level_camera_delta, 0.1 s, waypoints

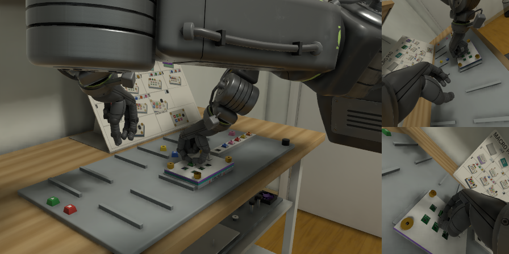R 11 324 755, -2 100 -2, -79 0 61, 0, tips 15 31 88, 16 45 90, 5 36 55, -8 33 49, -17 32 46. L -124 222 639, 0 100 0, -32 0 -95, 21, tips 13 -23 104, 20 -56 106, 5 -57 105, -9 -34 55, -18 -33 50. Base. Camera 361, 1 30 95, 100 -3 0

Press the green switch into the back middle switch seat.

R500499500500500500500t500498501i500502501m500500500r500500500l500501500 L500500500500501501501t500501500i500500500m500500500r500500500l501500499 B500500500
